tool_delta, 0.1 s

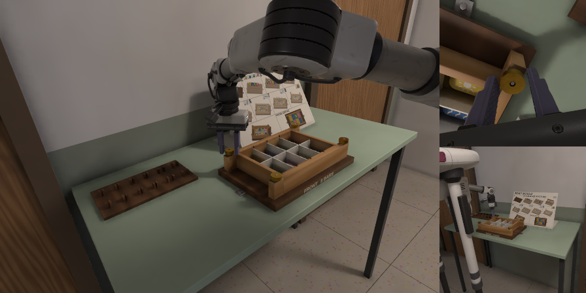R 4 357 712, 0 100 1, -96 0 28, 35. Base. Camera 445, -3 44 90, 100 7 0

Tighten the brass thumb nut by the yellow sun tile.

R500500500500500492479 B500500500
